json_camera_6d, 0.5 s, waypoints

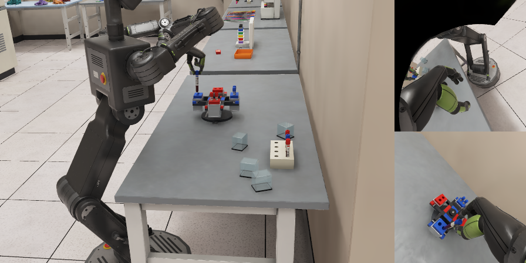R -1 -274 2057, 4 92 38, 99 -8 9, 3, tips 16 34 124, 16 59 126, 6 45 63, -10 43 56, -22 42 51. L -189 -327 2287, 5 92 38, 16 -38 91, 55, tips 15 -12 124, 24 -81 125, 6 -82 126, -10 -40 66, -22 -39 59. Base. Camera 1606, -5 -92 -38
{"right": {"position": [-0.001, -0.274, 2.057], "rotation": [-0.115, -0.375, 0.920, 0.992, -0.083, 0.090], "gripper": 0.003, "thumb": [0.016, 0.034, 0.124], "index": [0.016, 0.059, 0.126], "middle": [0.006, 0.045, 0.063], "ring": [-0.010, 0.043, 0.056], "little": [-0.022, 0.042, 0.051]}, "left": {"position": [-0.189, -0.327, 2.287], "rotation": [-0.985, -0.015, 0.172, 0.165, -0.382, 0.909], "gripper": 0.055, "thumb": [0.015, -0.012, 0.124], "index": [0.024, -0.081, 0.125], "middle": [0.006, -0.082, 0.126], "ring": [-0.010, -0.040, 0.066], "little": [-0.022, -0.039, 0.059]}, "base": [0.000, 0.000, 0.000]}

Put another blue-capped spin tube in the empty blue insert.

{"right": {"position": [-0.002, -0.271, 2.058], "rotation": [-0.109, -0.369, 0.923, 0.990, -0.120, 0.068], "gripper": 0.000, "thumb": [0.017, 0.046, 0.120], "index": [0.018, 0.047, 0.121], "middle": [0.006, 0.045, 0.063], "ring": [-0.010, 0.043, 0.056], "little": [-0.021, 0.041, 0.051]}, "left": {"position": [-0.189, -0.327, 2.287], "rotation": [-0.985, -0.015, 0.172, 0.165, -0.382, 0.909], "gripper": 0.055, "thumb": [0.014, -0.011, 0.124], "index": [0.024, -0.082, 0.125], "middle": [0.006, -0.082, 0.126], "ring": [-0.010, -0.040, 0.066], "little": [-0.022, -0.040, 0.059]}, "base": [0.000, 0.000, 0.000]}
